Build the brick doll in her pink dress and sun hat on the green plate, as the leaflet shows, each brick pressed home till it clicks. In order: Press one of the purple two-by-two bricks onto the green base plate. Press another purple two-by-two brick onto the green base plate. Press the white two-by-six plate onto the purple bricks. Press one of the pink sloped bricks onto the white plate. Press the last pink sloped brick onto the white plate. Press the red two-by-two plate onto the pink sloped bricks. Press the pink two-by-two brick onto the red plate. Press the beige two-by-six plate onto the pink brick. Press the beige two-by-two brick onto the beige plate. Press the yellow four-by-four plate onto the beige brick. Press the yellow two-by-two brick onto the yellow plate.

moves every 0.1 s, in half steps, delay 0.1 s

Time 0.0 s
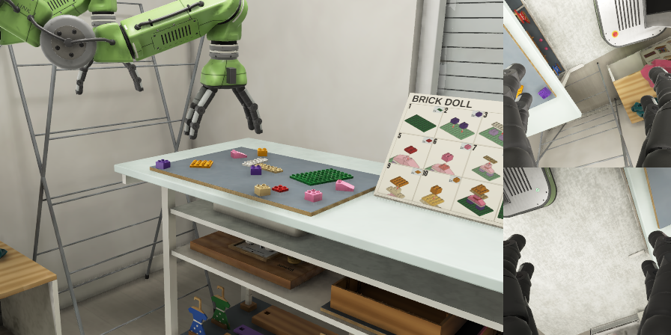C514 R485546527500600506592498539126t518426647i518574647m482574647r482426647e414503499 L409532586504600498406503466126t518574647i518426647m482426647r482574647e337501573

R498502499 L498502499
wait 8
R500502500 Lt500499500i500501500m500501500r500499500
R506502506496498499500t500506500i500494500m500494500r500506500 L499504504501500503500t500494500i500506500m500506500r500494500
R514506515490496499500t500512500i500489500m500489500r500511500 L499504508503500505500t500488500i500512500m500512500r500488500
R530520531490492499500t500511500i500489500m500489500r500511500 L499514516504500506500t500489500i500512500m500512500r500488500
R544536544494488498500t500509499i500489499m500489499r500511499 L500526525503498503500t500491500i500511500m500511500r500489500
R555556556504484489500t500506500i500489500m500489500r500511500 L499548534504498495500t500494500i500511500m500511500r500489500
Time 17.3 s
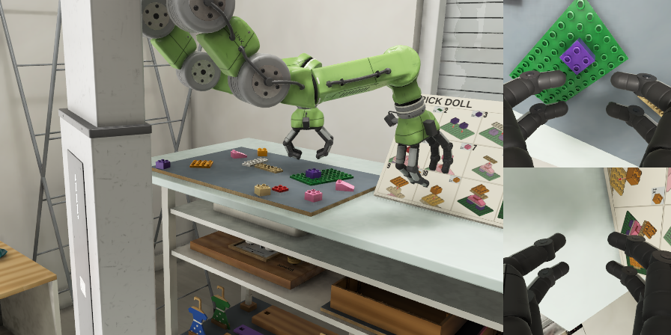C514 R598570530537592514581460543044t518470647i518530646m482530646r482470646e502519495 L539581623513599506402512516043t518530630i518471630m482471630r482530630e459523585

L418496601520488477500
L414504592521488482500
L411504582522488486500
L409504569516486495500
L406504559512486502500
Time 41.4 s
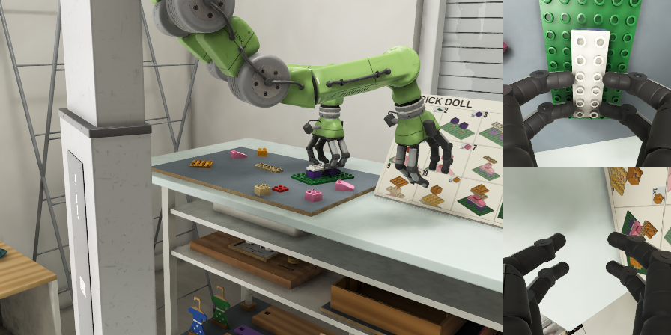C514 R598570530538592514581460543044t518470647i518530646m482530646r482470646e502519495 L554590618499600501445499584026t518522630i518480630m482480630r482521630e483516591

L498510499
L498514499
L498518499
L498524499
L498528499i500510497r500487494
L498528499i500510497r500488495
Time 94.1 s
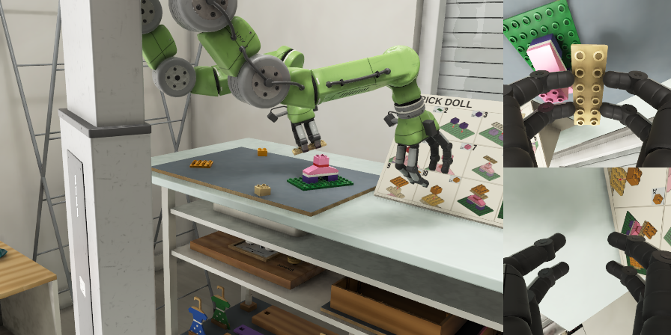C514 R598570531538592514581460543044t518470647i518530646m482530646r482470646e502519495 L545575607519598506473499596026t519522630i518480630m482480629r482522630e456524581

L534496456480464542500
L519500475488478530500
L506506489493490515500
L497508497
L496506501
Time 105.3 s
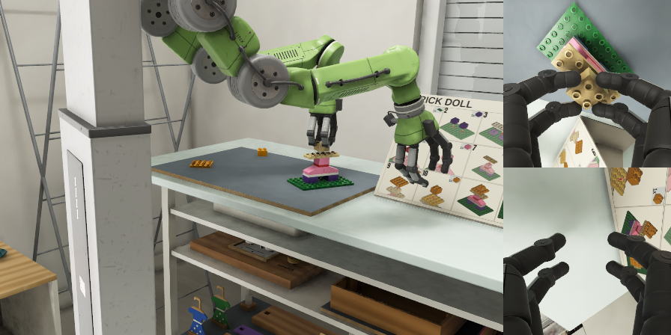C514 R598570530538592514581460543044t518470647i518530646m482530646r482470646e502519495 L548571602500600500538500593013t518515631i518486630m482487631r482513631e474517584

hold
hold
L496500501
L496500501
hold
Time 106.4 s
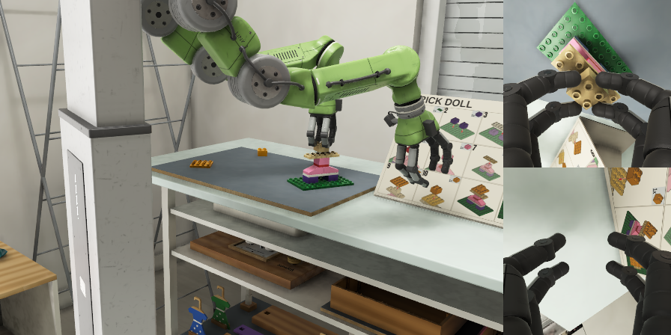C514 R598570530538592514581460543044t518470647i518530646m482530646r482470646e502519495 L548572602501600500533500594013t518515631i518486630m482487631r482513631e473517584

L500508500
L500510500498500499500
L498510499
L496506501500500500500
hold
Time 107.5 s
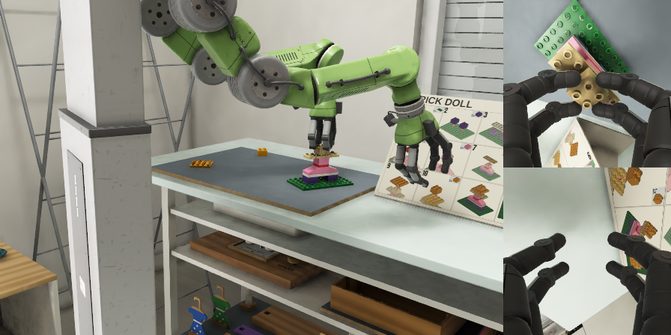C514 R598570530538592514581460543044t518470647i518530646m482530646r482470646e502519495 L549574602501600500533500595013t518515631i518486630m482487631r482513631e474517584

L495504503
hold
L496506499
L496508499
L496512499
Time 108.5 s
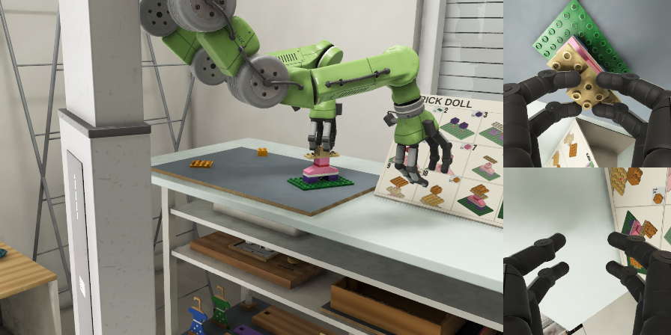C514 R598570530538592514581460543044t518470647i518530646m482530646r482470646e502519495 L549575602502600500533499595013t518516630i518486629m482487630r482514631e473518584

hold
L496526501
hold
hold
hold
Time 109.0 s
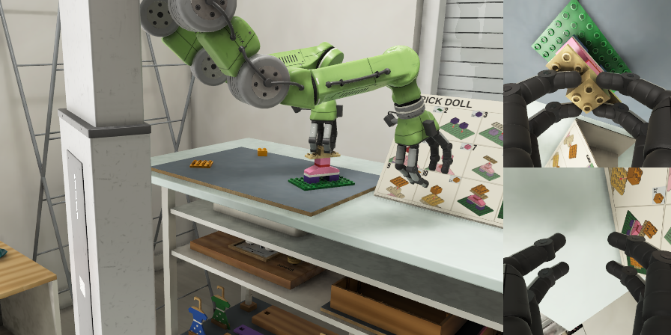C514 R598570530538592514581460543044t518470647i518530646m482530646r482470646e502519495 L549576602502600500533499594013t518516630i518486629m482487630r482514631e474518584

hold
hold
L494516500
hold
hold
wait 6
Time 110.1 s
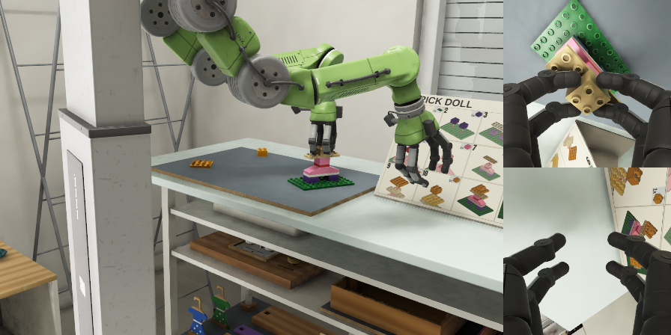C514 R598570530538592514581460543044t518470647i518530646m482530646r482470646e502519495 L549577602501600500533500595013t518516630i518486630m482487630r482513630e473518584

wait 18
Li500515492m500514492r500486493
hold
hold
L496506499500500500500t500494497i500510495m500510495r500490496
L499498497t500499499i500503499m500503499r500497499
L501498498t500501500i500499500m500499500r500501500
L500498500t500502500i500498500m500498500
Lt500503500i500497500m500497500r500502500
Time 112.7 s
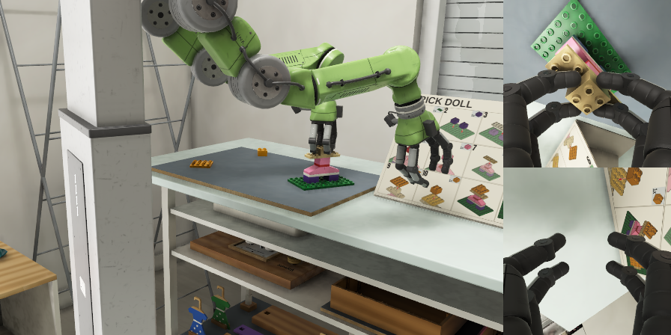C514 R598570531538592514581460543044t518470647i518530646m482530646r482470646e502519495 L549576602501600500533500595014t518516630i518486630m482487630r482514631e473518584

Lt500503500i500497500m500497500r500503500
Lt500506500i500493500m500492500r500508500
L498500499t500511500i500488500m500487500r500513500
L500488500t500514503i500484503m500483503r500517502
L500474500t500514509i500483509m500482509r500517509
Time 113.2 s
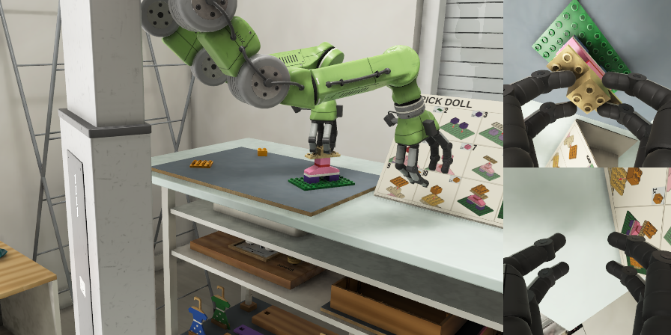C514 R598570530538592514581460543044t518470647i518530646m482530646r482470646e502519495 L549576602501600500533500595033t518526630i518477630m482477631r482524631e473518584

L498460499501500498500t500510508r500512508
L496452501
L494462504501500496500
L489480513503502492500t500501501
L475496532506506483500
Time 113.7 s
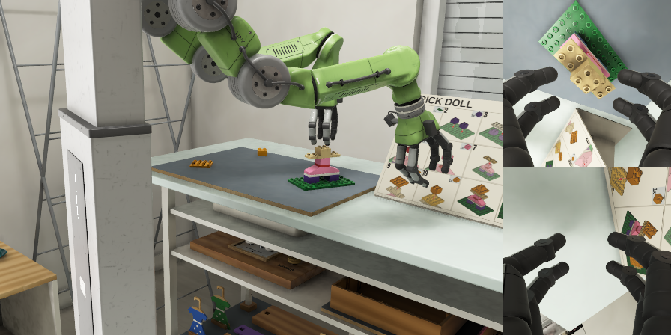C514 R598570530538592514581460543044t518470647i518530646m482530646r482470646e502519495 L548565603505600501533497594060t518538639i518462639m482461639r482538639e472517584

L457502553511510474500
L436508571517512470500
L421510583522514472500
L413516585523516480500
L409520581522516491500
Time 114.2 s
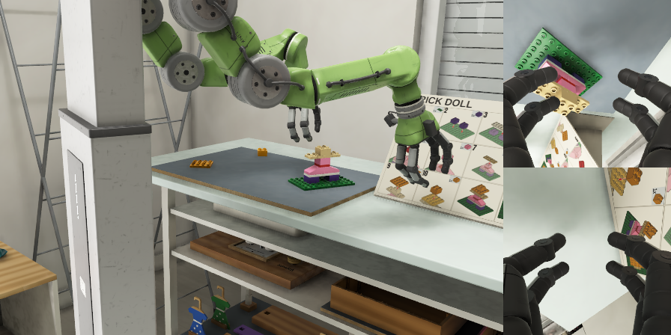C514 R598570531538592514581460543044t518470647i518530646m482530646r482470646e502519495 L533566622528595513541476588061t518539640i518462639m482461639r482538639e448523579

Re502500501 L409522575516514503500e453494476
L407522570512514515500
L403524562506516521500
L397526554502516524500
L394522547501516522500
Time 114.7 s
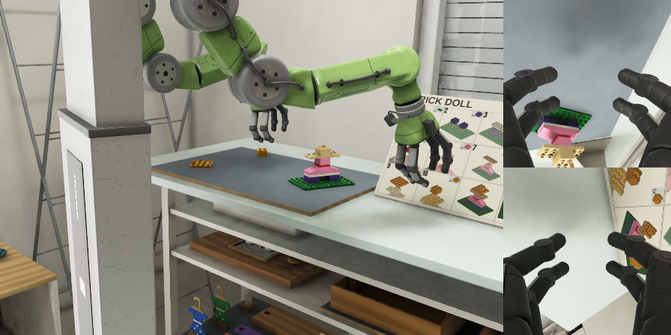C514 R598570531538592514581460543044t518470647i518530646m482530646r482470646e502519495 L511571638522596518554473580061t518539640i518462639m482461639r482538639e440522575

L387522540499516521500
L384522533495516521500
L384524526493516521500
L382534519490516518500
L385544514486516516500
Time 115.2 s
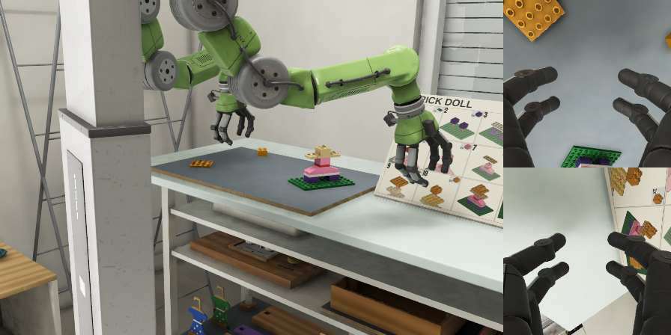C514 R598570531538592514581460543044t518470647i518530646m482530646r482470646e502519495 L481577647508599512569486571061t518539640i518462639m482461639r482538639e440521571

L405558506485512514500
L430564502484508509500
L458552501489506507500
L480532502
L494514500
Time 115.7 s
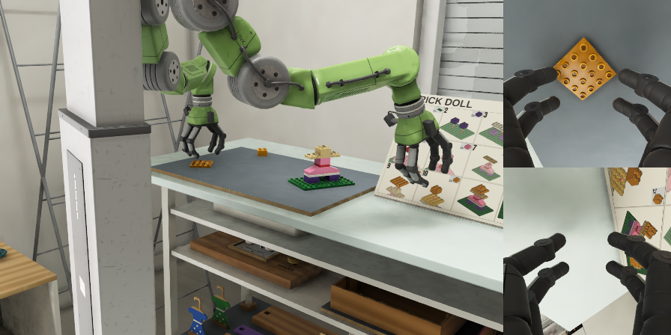C514 R598570531538592514581460543044t518470647i518530646m482530646r482470646e502519495 L462589648501600500576499565061t518539640i518462639m482461639r482538639e442522573

hold
L499502497
hold
Re502508501 L500504500498500499500e501510503
L498514499e501510504
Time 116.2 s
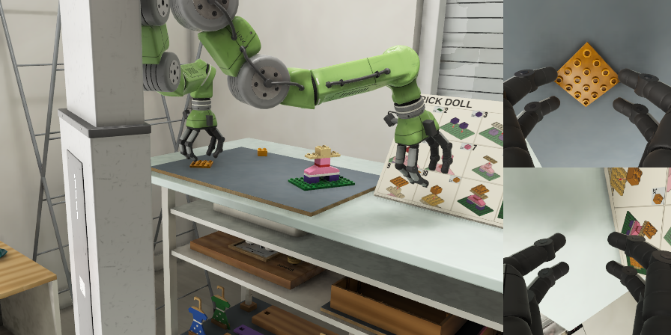C514 R598570531538592514581460543044t518470647i518530646m482530646r482470646e502520495 L462590648500600500576500565061t518539640i518462639m482461639r482538639e442522574

L496524499
L496528499499500502500
L498528499
L499522497
L498514499
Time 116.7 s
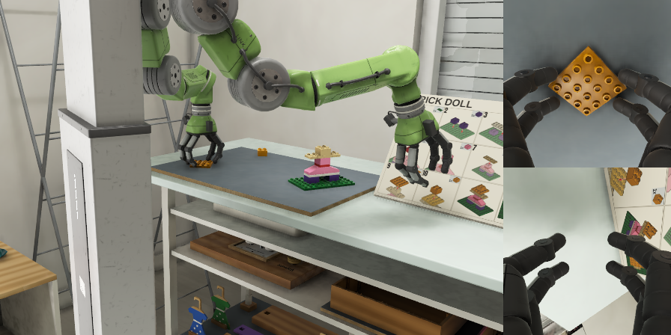C514 R598570531538592514581460543044t518470647i518530646m482530646r482470646e502520495 L462596648500600499576501565060t518538639i518462639m482461639r482538639e442524574

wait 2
Lt501500500i500499500
hold
Lt500498498i500502496m500503496r500497496
Lt500493493i500508492m500509492r500492492
Lt500488492i500512492m500512492r500488492
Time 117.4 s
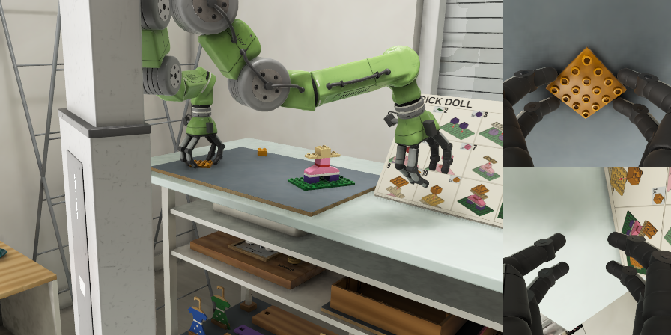C514 R598570530538592514581460543044t518470647i518530646m482530646r482470646e502520495 L462596648500600500576500565058t519538638i518463637m482463637r482536637e442524574

Lt500491495i500506498m500511495r500494498
Lt500500504i500503501m500502501r500497501
L499502497t500499504i500508500m500507500r500493500
L499500497t500497503i500509499m500509499r500491499
L503490499503500499500t500495500i500510497m500509498
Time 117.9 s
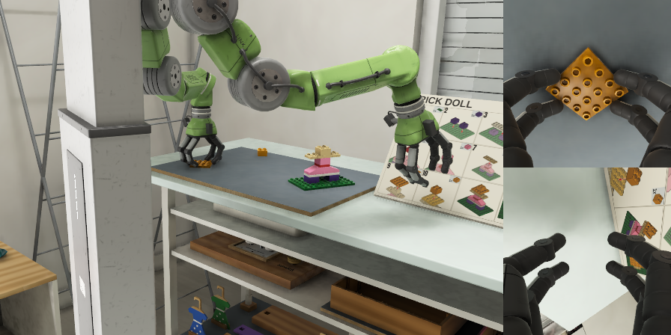C514 R598570531538592514581460543044t518470647i518530646m482530646r482470646e502520495 L461597648500600500576501565052t519534637i518466635m482467634r482534635e442524574

L511474499505498497500t500494499i500510497m500509498r500489497
L534446499509496497500t499493498m500509498
L558424496513494494500
L589420494514490490500
L609432488513486487500
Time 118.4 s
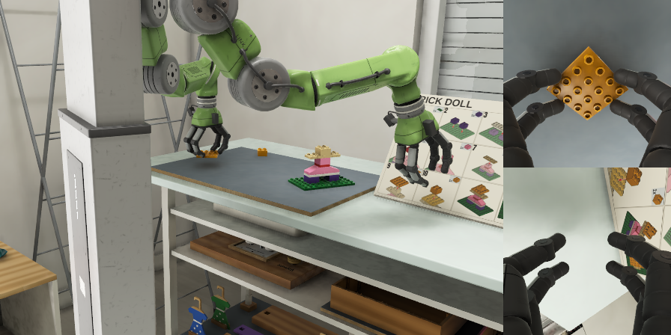C514 R598570531538592514581460543044t518470647i518530646m482530646r482470646e502520495 L473582647504600509572491569051t519534638i518467635m482467634r482534635e440522571

L618454481510484484500
L620470475508484482500
L616482467505484479500
L615484460503484478500
L608484450501484477500
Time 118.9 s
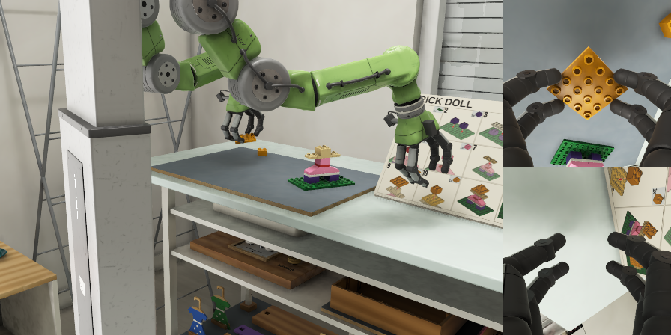C514 R598570531538592514581460543044t518470647i518530646m482530646r482470646e502520495 L504573641516597517559476577051t519534638i518467635m482467634r482534635e441523575

L605484445499486477500
L599484436495486477500
L597484431492486480500
L594486422483486494500
L593486417478486508500
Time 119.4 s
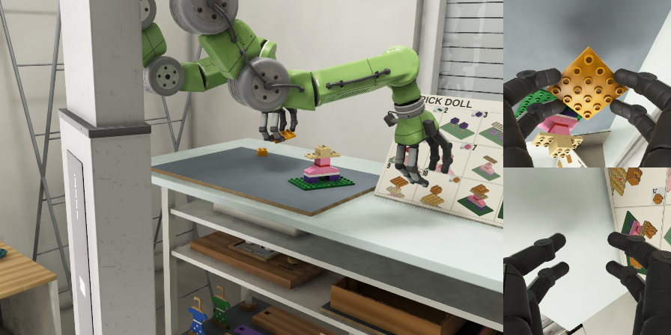C514 R598570531538592514581460543044t518470647i518530646m482530646r482470646e502520495 L530569624527595515545473585051t519534638i518467635m482467634r482534635e446524579

L588488414477486520500
L580494413476486528500
L563496424481488532500
L544498443486492529500
L522502465492496518500
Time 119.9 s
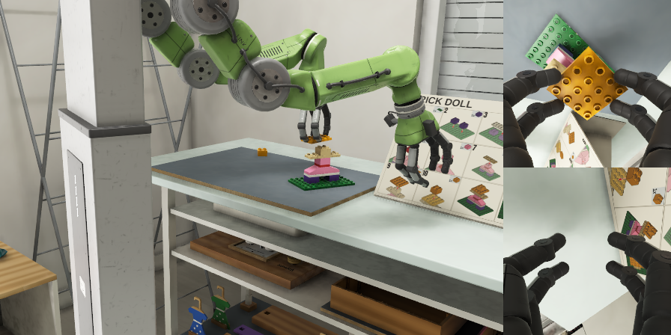C514 R598570531538592514581460543044t518470647i518530646m482530646r482470646e502520495 L548567604503600501537498593051t519534638i518467635m482467634r482534635e472517584

L507506485497498508500
L499508497
L498508499
hold
hold
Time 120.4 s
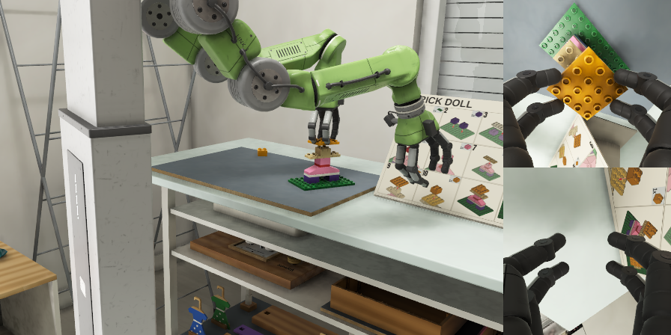C514 R598570530538592514581460543044t518470647i518530646m482530646r482470646e502520495 L549568602500600500537500593051t519534638i518467635m482467634r482534635e475516584

hold
Li500510498m500508499
L497502501
L497506501506500502500
L498508499509500505500
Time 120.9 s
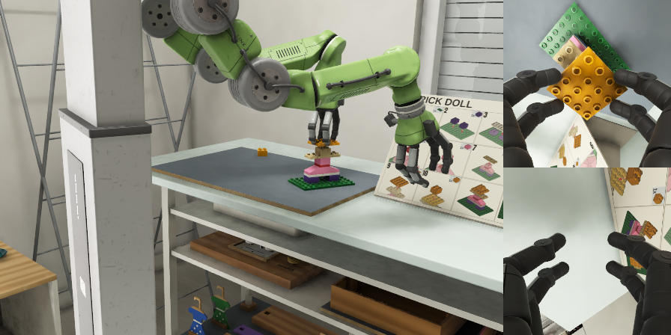C514 R598570530538592514581460543044t518470647i518530646m482530646r482470646e502520495 L549568602500600500537500593051t519534637i518466635m482467635r482534635e475516584

L499510497
L498510499
L496508501
hold
L496502499
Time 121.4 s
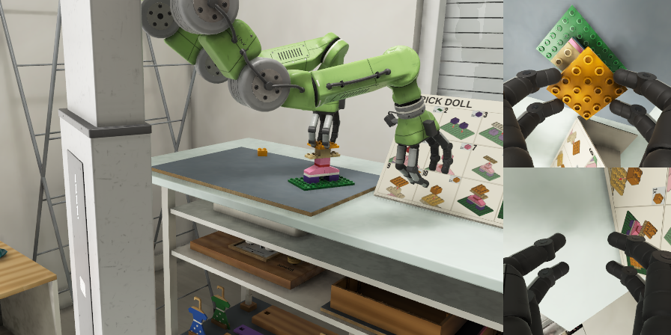C514 R598570530538592514581460543044t518470647i518530646m482530646r482470646e502520495 L549570602497600504537498593051t519534637i518466636m482467635r482534635e475517584

L499504497
L501504498
L503504499
L501504503
L499504504
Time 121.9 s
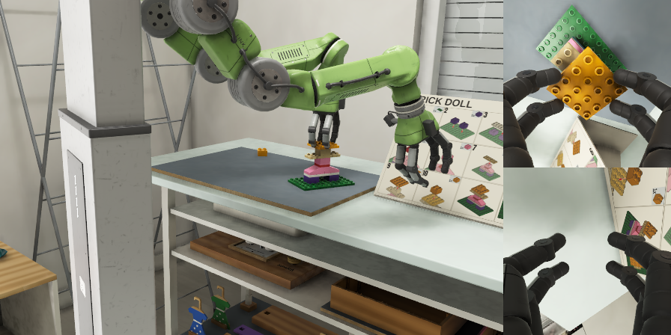C514 R598570530538592514581460543044t518470647i518530646m482530646r482470646e502520495 L549570602497600504537498593051t519533637i518466636m482467635r482534635e476516584

L497504503
L496504501
L496506499
L498508499
L498514499
L498518499
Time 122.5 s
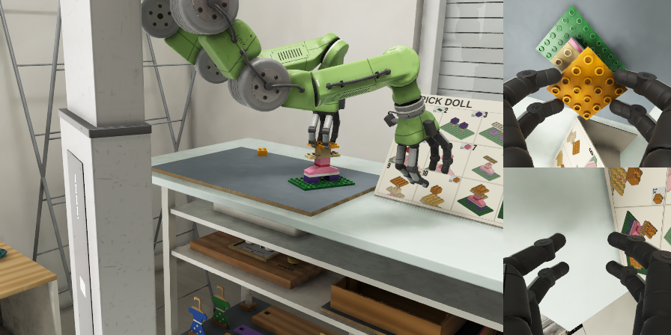C514 R598570530538592514581460543044t518470647i518530646m482530646r482470646e502520495 L549570602498600504537497593051t519533637i518466636m482467635r482534635e476517584

L498522499
L498522499
L496526499m500509498r500490498
L496528499t500495500i500512497m500511497r500489497
hold
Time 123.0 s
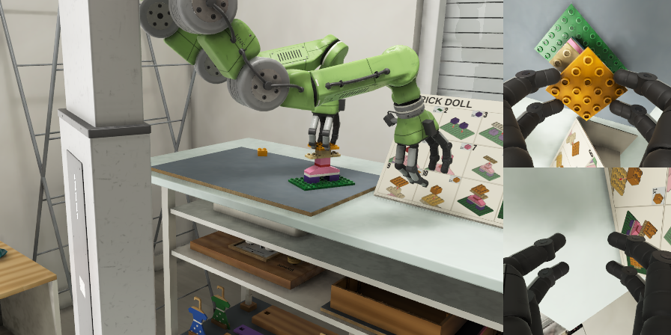C514 R598570530538592514581460543044t518470647i518530646m482530646r482470646e502520495 L549571602498600504537497593052t518534637i518466635m482467635r482534634e476517584

L496524499499500502500
hold
hold
L497512501t500496499i500505499m500505499r500494499
L497504501t500500499i500500501m500500501r500499500
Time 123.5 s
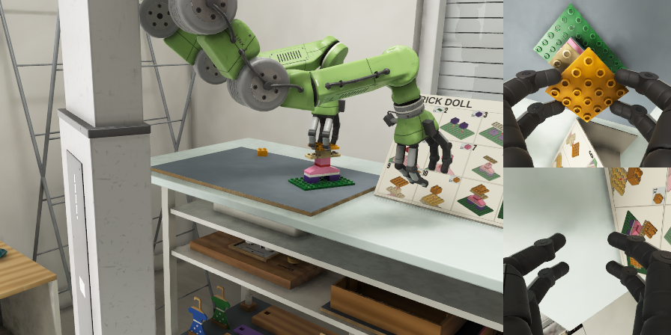C514 R598570530538592514581460543044t518470647i518530646m482530646r482470646e502521495 L549572602498600505537496593052t519535637i518467634m482468634r482534634e476517584

L497502501498500499500t500501501i500499502m500499502r500501502
Lt500502503i500499503m500499503r500502503
Lt500502504i500498504m500498504r500503504
Lt500503504i500498504m500498504r500503504
Lt500502503i500499504m500499504r500502504
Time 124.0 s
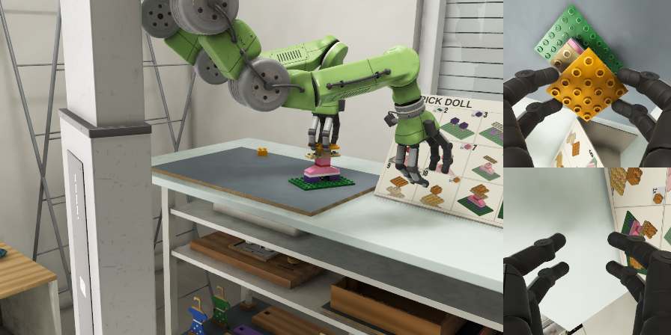C514 R598570530538592514581460543044t518470647i518530646m482530646r482470646e502521495 L549572602498600504537497593059t519538640i518463639m482464638r482538638e475517584

L500500500i500499502
L500486500i500500501
L498472499m500501500r500499500
L498470499
L498478499t500500499i500500499m500499499r500500499
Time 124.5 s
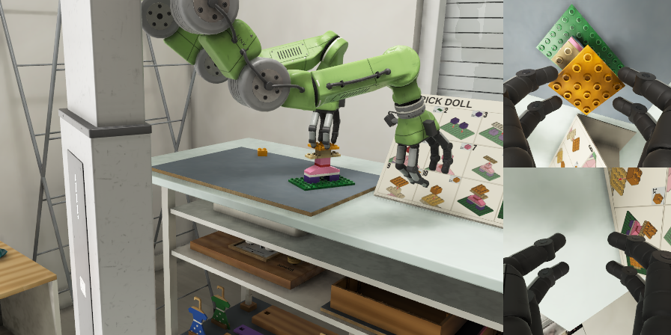C514 R598570530538592514581460543044t518470647i518530646m482530646r482470646e502520495 L549566602499600504537497593061t519539642i518462641m482464640r482538641e475516584

L497488501m500498500
Lt499500499i500499500
Lt499500499m500498500r500501500
Li500499500
Lt500500499
hold
L496502505501500496500t500496495i500505493m500505493r500495493
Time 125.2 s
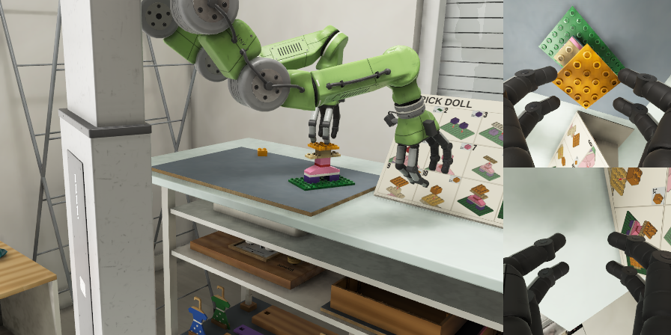C514 R598570530538592514581460543044t518470647i518530646m482530646r482470646e502520495 L549565602499600504537497593061t518539640i518462640m482462640r482538640e476515584

L490504516503502486500t500489491i500510491m500511491r500489491
L478504535506504475500t500489491i500511492m500511492r500489492
L463506559510508463500i500503496m500503496r500497496
L454506580515510461500t500497498i500502498m500502498r500498498
L447512594520512465500t500501503i500503499m500503499r500497499
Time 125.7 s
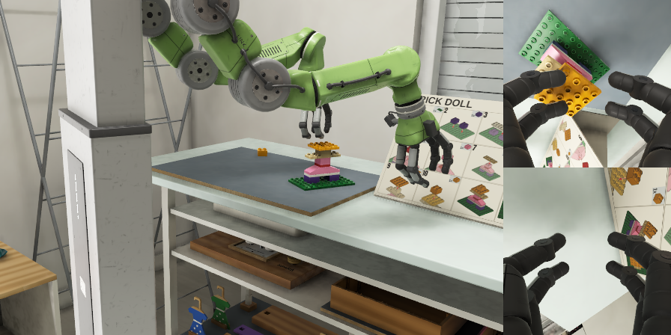C514 R598570530538592514581460543044t518470647i518530646m482530646r482470646e502520495 L543566616525596512539479589039t518527631i518472631m482472631r482528631e459522582

L446518604523512476500t500506507i500507498m500507498r500493498
L447522607522510491500t500506503i500502500m500502500r500498500
L449522607519510500500t500500497
L447526607516510508500t500496495
L447524607516510510500
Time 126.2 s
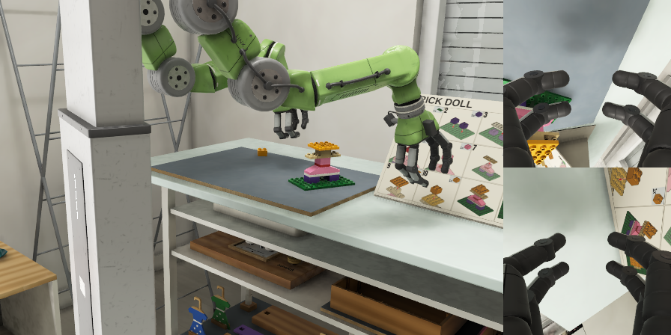C514 R598570531538592514581460543044t518470647i518530646m482530646r482470646e502520495 L531570642532592523546464581039t518530632i518475630m482475630r482525630e449525582

L447524607517508512500
L449522609511508516500t500497499
L449522609501510522500
L451528608491510527500
L454544605478510533500
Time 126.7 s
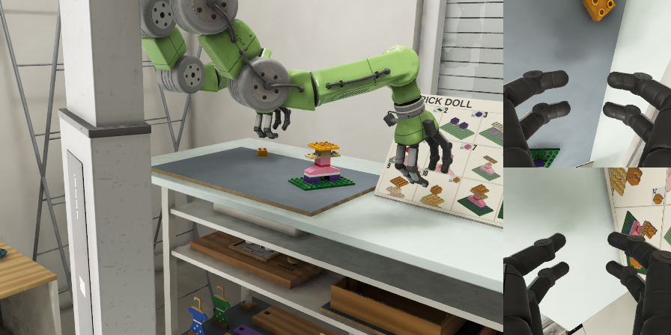C514 R598570530538592514581460543044t518470647i518530646m482530646r482470646e502520495 L517577670520595524558469575036t518526630i518474630m482475630r482526630e456523594

L460556594472510533500
L471562575470508528500
L478556547474506521500
L488536523485502512500
L494520504
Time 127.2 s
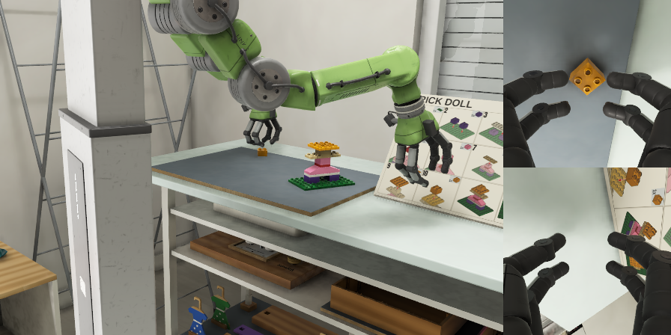C514 R598570531538592514581460543044t518470647i518530646m482530646r482470646e502520495 L509590686500600500567500575035t518526630i518474630m482474630r482526630e470510622

hold
hold
L501500498500500500500
hold
hold
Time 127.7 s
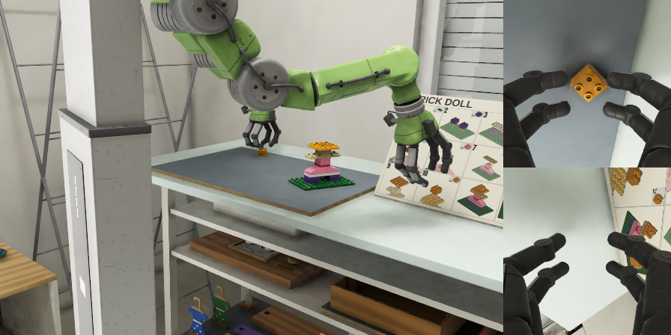C514 R598570531538592514581460543044t518470647i518530646m482530646r482470646e502520495 L509591686500600500566500575035t518526630i518474630m482474630r482526630e470510622

L500512500t500495500i500505500m500505500r500495500
L502520501500502500500
L502522501
L500518500t500498500i500505500m500505500r500495500
Lt500498500i500505500m500505500r500495500
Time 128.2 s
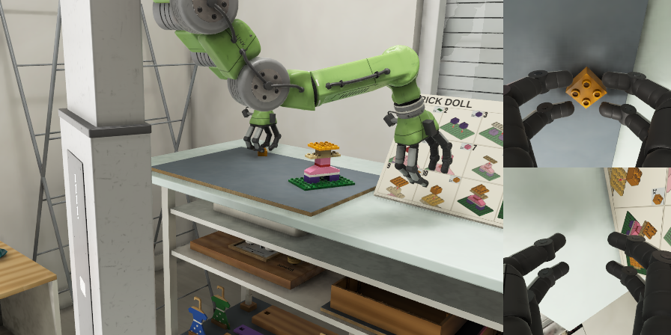C514 R598570531538592514581460543044t518470647i518530646m482530646r482470646e502520495 L510595686500600500567500574024t518521630i518480630m482480630r482520630e471509624

Lt500498500r500495500
Lt500497500i500505500m500505500r500495500
Lt500496500i500505500m500505500r500495500
Lt500496500i500505500m500505500r500495500
Lt500496500i500505500m500505500r500495500
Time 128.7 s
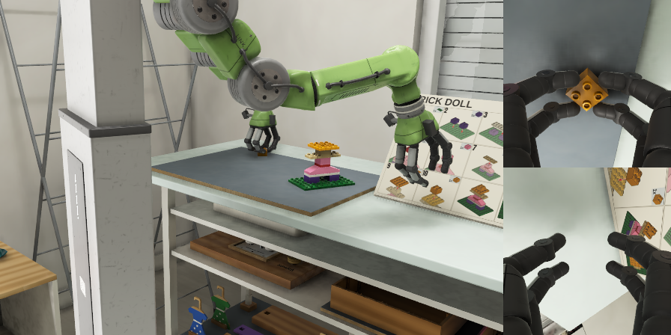C514 R598570531538592514581460543044t518470647i518530646m482530646r482470646e502520495 L509595686500600500567500574014t518516630i518486631m482486631r482514631e471509624

Lt500496500i500499500m500499500r500501500
Lt500499500i500499500m500499500
Lt500498498i500506497m500506497r500494497
L501500498t500496497i500511495m500511495r500490495
L502488494503500499500t500495497i500511494m500511494r500489495
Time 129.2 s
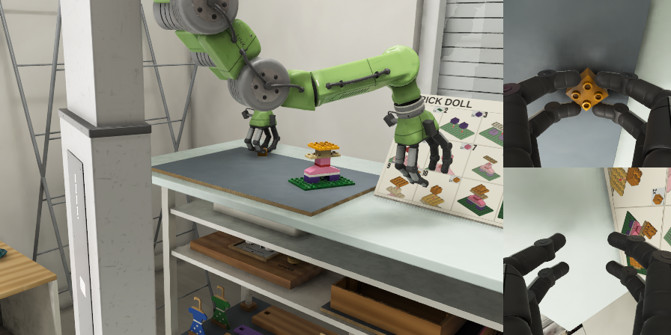C514 R598570531538592514581460543044t518470647i518530646m482530646r482470646e502520495 L510595686500600500567500574012t518515630i518487631m482487631r482514631e471509624

L504470489508498496500
L512446470517496487500
L519428449526494479500t500493496i500512493m500512493r500487493
L529424421530492472500t500492495i500513492m500514492r500485491
L538432399530490468500i500514492
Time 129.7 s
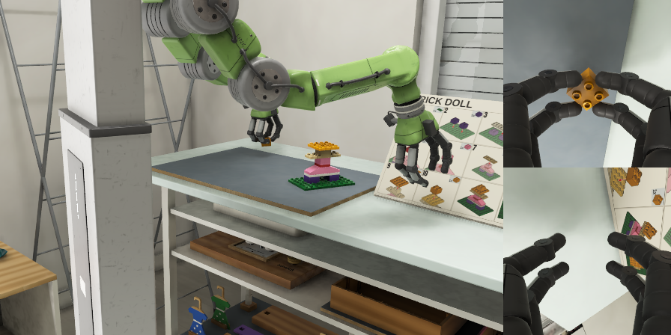C514 R598570531538592514581460543044t518470647i518530646m482530646r482470646e502520495 L514581677513598517563479575012t518515631i518487631m482487631r482514631e461520603

L547450385521488469500
L553466381509488473500
L554476383497490478500
L554480383489490484500
L554478383483490488500
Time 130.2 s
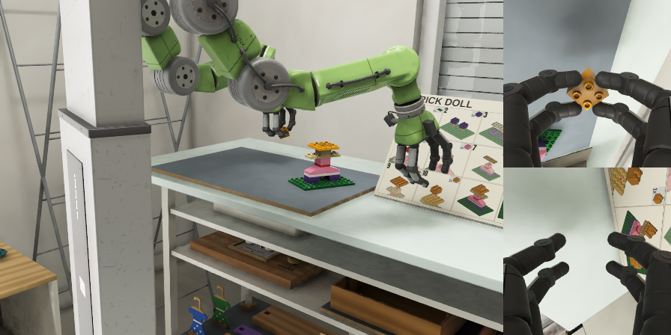C514 R598570531538592514581460543044t518470647i518530646m482530646r482470646e502520495 L528571648530592526548462579012t518515630i518487631m482487631r482514631e450525583

L554476383482490490500
L554478383479490495500
L554478383476488502500
L555482386473488516500
L555488392473488531500
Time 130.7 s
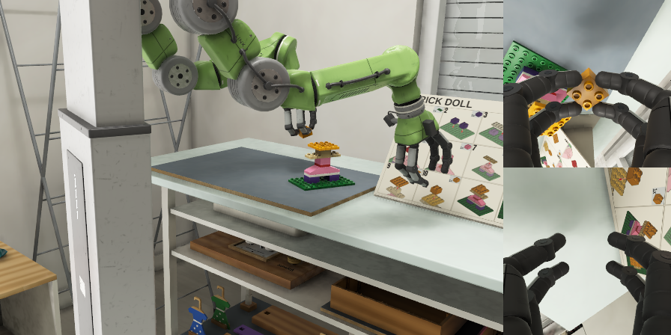C514 R598570530538592514581460543044t518470647i518530646m482530646r482470646e502520495 L543565615524596511539480590012t518515630i518487631m482487631r482514631e455523582

L549494411477490539500
L538498431482492540500
L523502457488496530500
L509504480493498515500
L498508493
